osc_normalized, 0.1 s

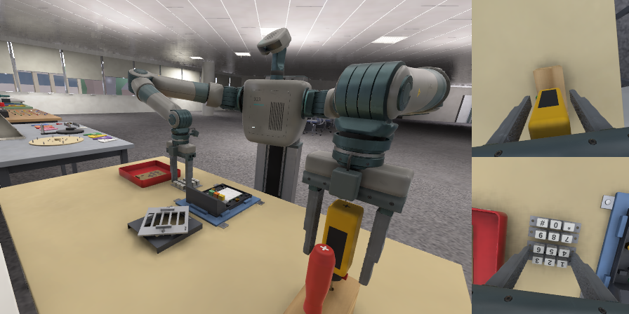R 468 -224 21, 0 0 -100, 19 98 0, 82. L 761 364 131, 0 0 -100, 25 97 0, 77. Base. Camera 1103 351 376, -85 -44 -27, -47 88 5

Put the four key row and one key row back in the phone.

[0.001, 0.000, -0.006, 0.000, 0.000, 0.000, -0.28, 0.000, 0.000, 0.000, 0.000, 0.000, 0.000, -0.20, 0.000, 0.000, 0.000]
